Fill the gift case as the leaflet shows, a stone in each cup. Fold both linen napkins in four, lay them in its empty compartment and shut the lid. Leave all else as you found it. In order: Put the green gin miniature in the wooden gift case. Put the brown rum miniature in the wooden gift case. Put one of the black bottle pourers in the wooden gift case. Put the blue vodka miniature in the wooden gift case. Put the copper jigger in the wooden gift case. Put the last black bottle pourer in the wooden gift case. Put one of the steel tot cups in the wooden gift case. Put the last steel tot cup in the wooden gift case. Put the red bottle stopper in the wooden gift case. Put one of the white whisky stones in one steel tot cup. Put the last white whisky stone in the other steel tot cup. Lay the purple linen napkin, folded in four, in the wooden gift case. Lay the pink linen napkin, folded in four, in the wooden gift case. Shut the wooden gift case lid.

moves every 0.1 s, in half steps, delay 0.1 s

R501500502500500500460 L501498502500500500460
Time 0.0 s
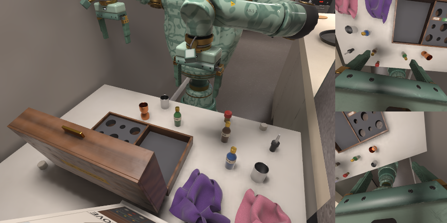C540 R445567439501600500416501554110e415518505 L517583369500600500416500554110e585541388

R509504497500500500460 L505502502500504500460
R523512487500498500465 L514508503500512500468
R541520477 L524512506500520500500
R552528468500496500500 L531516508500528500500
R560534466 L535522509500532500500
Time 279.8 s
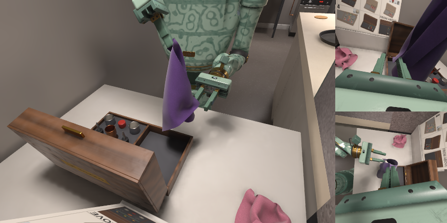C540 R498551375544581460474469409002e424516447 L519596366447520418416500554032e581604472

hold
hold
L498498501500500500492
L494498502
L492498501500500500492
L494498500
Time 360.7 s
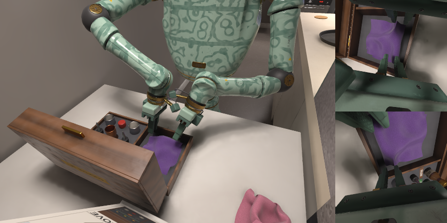C540 R477635381482597485458479412019e437541422 L501634370456587478539541583018e595595399

R504474505 L502476506
R502474506 L502476506
R501476504 L502478506
R501480504 L502480506
R501486504e501484497 L501484504
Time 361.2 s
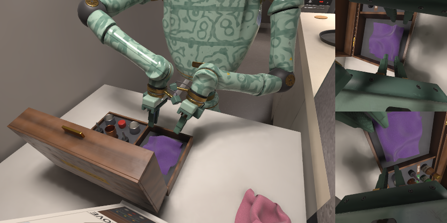C540 R478628382482597485458479412019e435537422 L502628371456587477539541583018e595594399

R501490502 L501490502
hold
hold
hold
B498498501
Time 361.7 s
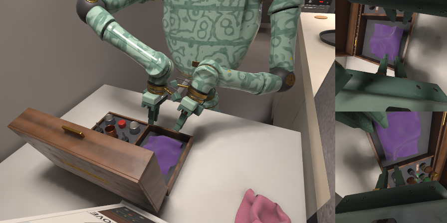C540 R478626382482597486458479412019e435534422 L502625372456587478539541583018e595594399

B493491504
B487483508
L498496505500500500500 B482476511
B478471513
B476469514
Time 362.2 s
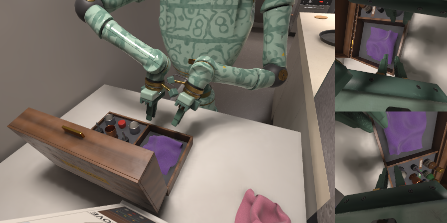C540 R475626390482597485461479410019e432534427 L500625380456587477536541584018e592594407

R501498502 L501500502 B478471513
B482476511
B487484508
B494492504
hold
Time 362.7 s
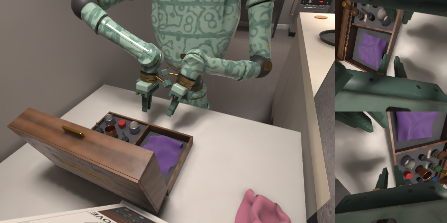C540 R470625401483597484464479409019e425534437 L495625392457587475533541585018e587594424

hold
hold
hold
hold
hold
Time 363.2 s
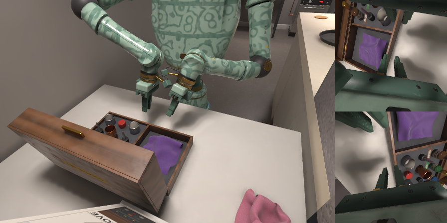C540 R471625401483597484464479409019e425534438 L495625392457587475533541585018e586594425

hold
Le493508515
Le484518533
Le483518536
hold
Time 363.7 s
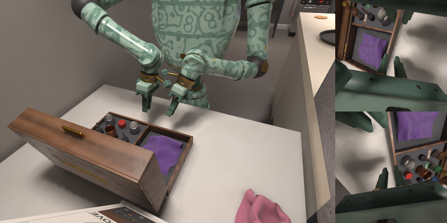C540 R471625401483597484464479409019e425534437 L495625392457587475533541585018e585596428

hold
hold
hold
L517494489499500498512
L536490476498500494500
L555486463499500492500
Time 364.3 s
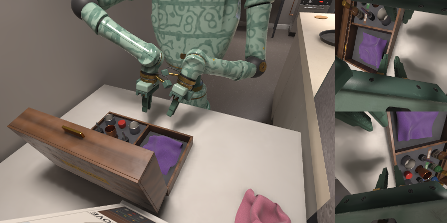C540 R471626401483597484464479409019e425534437 L497625391458587475533541585029e584596430

L567484455498500490500
L572480451498502490500e539484478
L572480451498502490500
L571484449498500488500
L570488447498500488500
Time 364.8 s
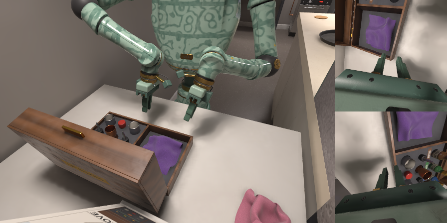C540 R471626401483597484464479409019e425534437 L514620379465590474537539584030e594592424

L568494446498500490500
L565500445498500490500
L563506443497498492500
L561512440498498494500
L559518438498498494500e514488491
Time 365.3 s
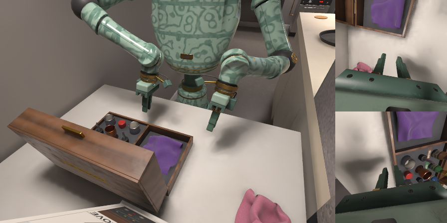C540 R471625401483597484464479409019e425534438 L532620363474592472541537584030e604586418

L556522437498498494500
L556524437497496492500
L555524435497496492500
L554524438500498494500
L554522438498498494500
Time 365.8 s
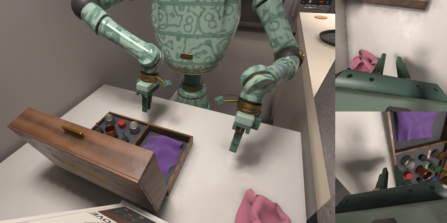C540 R471625401483597484464479409019e425534437 L548626346480593470541536584030e607582415

L548520444498498494500
L541518453499498496500
L530512466499498496500
L522508477
L509504488
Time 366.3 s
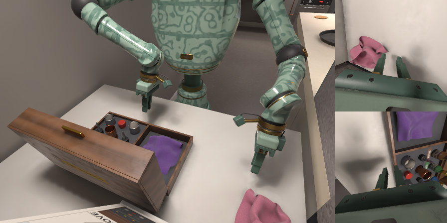C540 R471625401483597484464479409019e425534437 L560631331484594470541534585030e605578410

hold
L500500500
hold
L500498500500498500508
L498500501501494502500
L498500501499486504500
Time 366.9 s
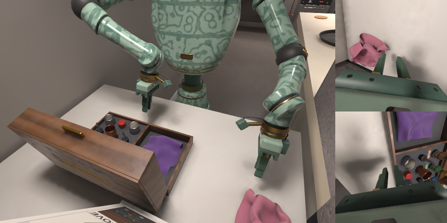C540 R471625401483597484464479409019e425534437 L561632330485594470541534585037e604578409

L500502500501478508500
L500502500503474509500
L497502499503472509500
L497502499502472510500
L499502498502472512500
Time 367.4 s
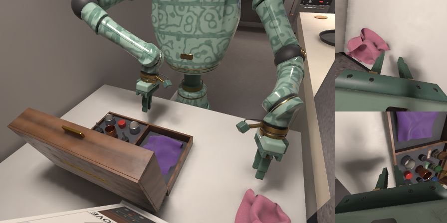C540 R471625401483597484464479409019e425534437 L561632329485593468520535592038e604579410

L499502498504472511500
L497502499503472509500
L497502499502472510500
L500502500502472510500
L500502500503472509500
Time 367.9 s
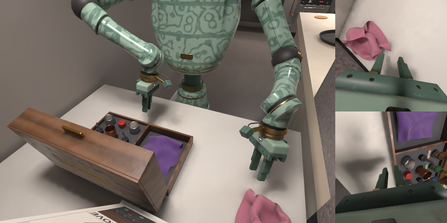C540 R471626401483597484464479409019e425534437 L560633329484593466492533594038e602581411

L497502499503472509500
L497502497502472510500
L499502498502472512500
L500502500502472512500
L500502500503472509500e486510507
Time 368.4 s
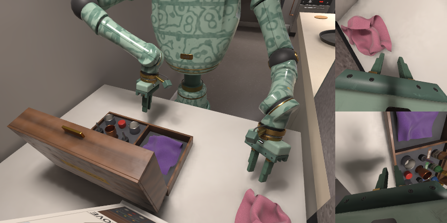C540 R471626401483597484464479409019e425534437 L560634328484592464464528589038e600583413

L497502499503472509500
L499502498502472510500
L499502498502470510500
L499502498502472510500
L497502499504472511500
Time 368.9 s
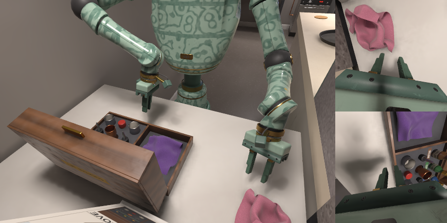C540 R471626401483597484464479409019e425534437 L560635328485591462438522576038e597585414

L497502499504472511500
L497502499502472510500
L500502500502472510500
L500502500503472509500
L499502498503472509500
